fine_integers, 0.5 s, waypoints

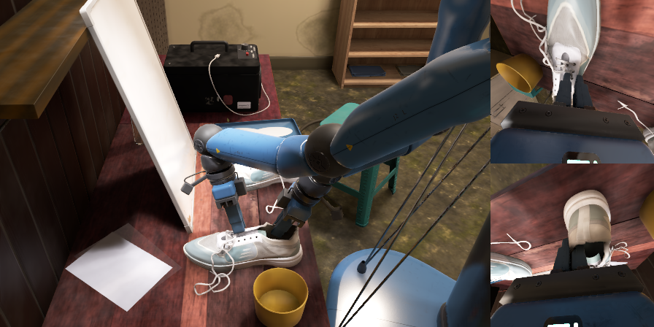R 394 15 57, 42 6 -91, -12 99 1, 8. L 487 48 77, -37 25 -90, 17 -93 -33, 11. Base. Camera 293 772 825, 19 -78 -60, -97 -25 1
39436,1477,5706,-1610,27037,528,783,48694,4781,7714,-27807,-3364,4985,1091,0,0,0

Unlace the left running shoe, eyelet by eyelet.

39421,1360,5360,-1611,27060,525,0,48729,5187,8104,-27805,-3357,5000,0,10,2,0
